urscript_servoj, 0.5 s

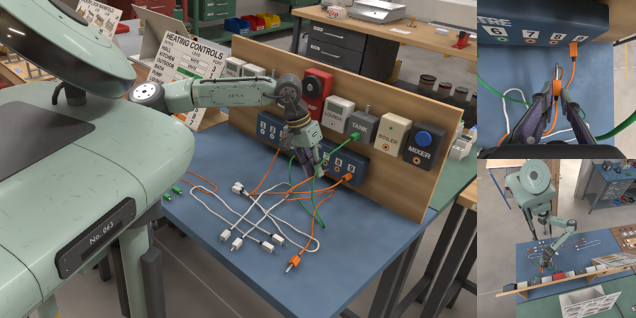R joints -33 108 77 101 -112 -75 -50, 696 -267 951, 10 -39 -91, -39 -86 33, 14. Torso joints 572. Base. Camera -258 -466 1558, 78 35 -52, 44 -90 5
servoj([-0.5747, 1.8834, 1.3417, 1.7702, -1.9487, -1.3045, -0.8775])
rq_move(226)
set_torso([0.572])
set_base([0.000, 0.000, 0.0000])

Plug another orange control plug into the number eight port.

servoj([-0.5183, 1.8703, 1.3951, 1.7162, -1.8871, -1.2603, -0.9499])
rq_move(255)
